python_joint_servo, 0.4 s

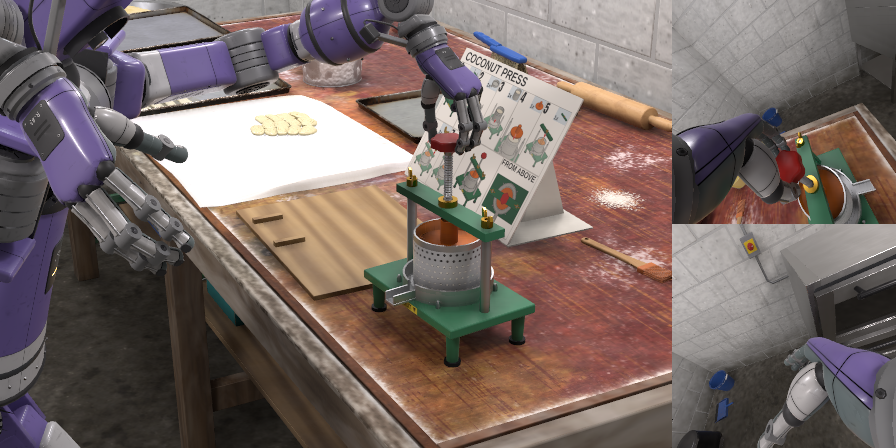R joints 90 131 -28 122 105 -76 114, 302 -459 1324, 72 32 -61, 12 -93 -34, 96, tips 15 -12 123, 21 106 124, 4 106 125, -13 107 122. L joints 100 52 -54 79 91 -80 -23, 584 269 1116, 0 0 -100, -70 72 0, 44, tips 16 -17 124, 24 -75 125, 6 -76 125, -10 -41 57. Torso joints 462. Base. Camera 470 -1335 1678, -3 92 -40, 100 3 -3
right.servo_j([1.565, 2.280, -0.494, 2.135, 1.826, -1.335, 1.985])
right.gripper.move(0.096)
right.move_thumb(0.015, -0.012, 0.123)
right.move_index(0.021, 0.106, 0.124)
right.move_middle(0.004, 0.106, 0.125)
right.move_ring(-0.013, 0.107, 0.122)
left.servo_j([1.751, 0.907, -0.946, 1.370, 1.589, -1.393, -0.394])
left.gripper.move(0.044)
left.move_thumb(0.016, -0.017, 0.124)
left.move_index(0.024, -0.075, 0.125)
left.move_middle(0.006, -0.076, 0.125)
left.move_ring(-0.010, -0.041, 0.057)
torso.move(0.462)
base.move(0.000, 0.000, 0.000)

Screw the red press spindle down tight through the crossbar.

right.servo_j([1.561, 2.279, -0.491, 2.135, 1.825, -1.335, 1.987])
left.servo_j([1.901, 0.604, -0.948, 0.713, 1.747, -1.835, -1.369])
left.gripper.move(0.029)
left.move_thumb(0.014, -0.034, 0.121)
left.move_index(0.023, -0.066, 0.124)
left.move_middle(0.006, -0.066, 0.123)
left.move_ring(-0.010, -0.043, 0.056)
